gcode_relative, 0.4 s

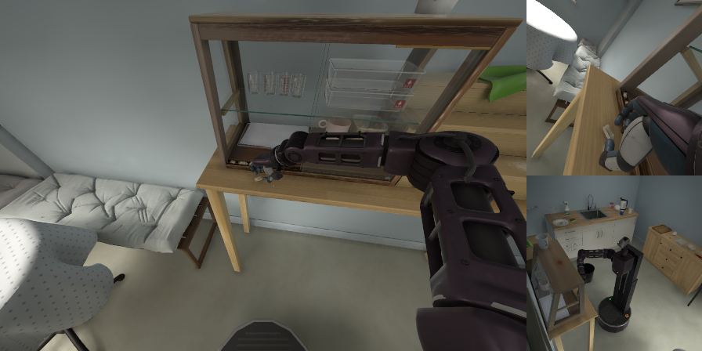R 550 7 1024, 6 8 -100, 60 79 10, 15, tips 14 20 90, 14 58 91, 6 36 63, -8 34 56, -18 33 50. Base. Head 0 45. Camera 133 -2 1450, 71 0 -71, 0 -100 0

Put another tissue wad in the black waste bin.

G91 G1 X-3.1 Y-3.7 Z-0.9 A3.1 B7.1 C-22.2 S14.5
